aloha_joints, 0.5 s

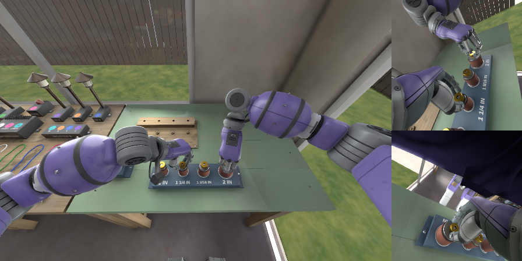R joints 87 36 -75 95 105 -102 -107, 379 -118 98, 0 2 -100, -97 23 0, 21, tips 15 29 125, 24 65 126, 7 64 125, -10 40 65. L joints 63 47 -61 133 42 -70 28, 377 49 97, 0 0 -100, -68 73 0, 22, tips 15 -28 124, 24 -65 125, 7 -65 125, -10 -40 65. Torso joints 462. Base. Head 0 48. Camera 151 0 528, 67 0 -74, 0 -100 0
[1.092, 0.814, -1.067, 2.322, 0.741, -1.229, 0.486, 0.23, 0.015, -0.028, 0.124, 0.024, -0.065, 0.125, 0.007, -0.065, 0.125, -0.010, -0.040, 0.065, 1.512, 0.633, -1.314, 1.658, 1.833, -1.782, -1.867, 0.22, 0.015, 0.029, 0.125, 0.024, 0.065, 0.126, 0.007, 0.064, 0.125, -0.010, 0.040, 0.065, 0.462, 0.000, 0.000, 0.000, -0.001, 0.837]

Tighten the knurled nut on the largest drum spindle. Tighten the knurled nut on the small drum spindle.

[1.253, 0.812, -1.127, 2.079, 1.371, -1.114, -0.438, 0.03, 0.017, -0.050, 0.117, 0.022, -0.055, 0.122, 0.006, -0.054, 0.121, -0.010, -0.041, 0.063, 1.476, 0.852, -1.312, 1.822, 1.867, -1.367, -1.356, 0.04, 0.017, 0.041, 0.121, 0.023, 0.060, 0.124, 0.006, 0.060, 0.123, -0.010, 0.040, 0.064, 0.463, 0.000, 0.000, 0.000, -0.001, 0.837]
